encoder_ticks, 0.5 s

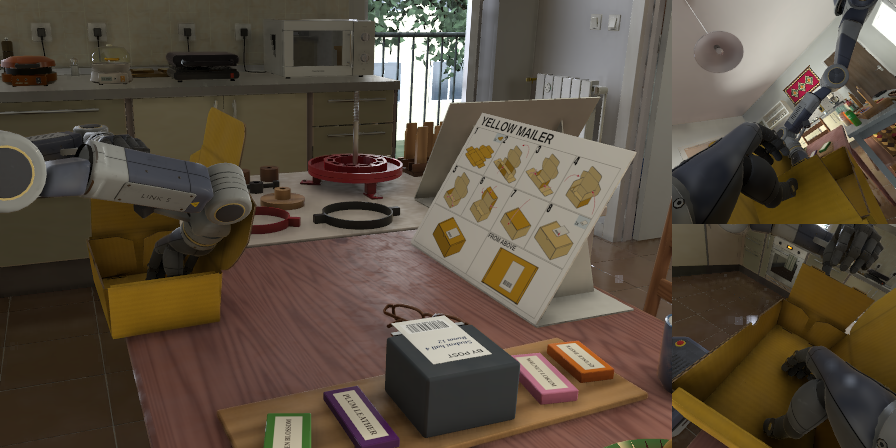R joints -13 60 -6 13 46 -84 -87, 525 27 769, -26 0 -97, -13 99 3, 73, tips 15 3 124, 21 90 126, 5 90 125, -12 93 122, -27 92 108. L joints 20 30 14 61 83 -111 -90, 492 186 918, 16 -78 -61, -12 59 -80, 34, tips 14 -23 124, 21 -73 125, 4 -73 125, -13 -73 122, -28 -75 109. Torso joints 581. Base. Camera 391 -1042 1219, 36 89 -30, 93 -37 1
1902,2730,1977,2192,2573,1090,1057,73,15,3,124,21,90,126,5,90,125,-12,93,122,-27,92,108,2281,2391,2208,2743,2990,783,1028,34,14,-23,124,21,-73,125,4,-73,125,-13,-73,122,-28,-75,109,581,0,0,2048

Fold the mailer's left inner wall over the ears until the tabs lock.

1897,2738,1970,2165,2563,1094,1058,72,15,4,124,21,90,126,5,91,126,-13,89,123,-27,93,108,2229,2416,2173,2667,2978,789,972,35,15,-23,124,21,-73,125,4,-73,125,-13,-73,122,-27,-76,109,581,0,0,2048
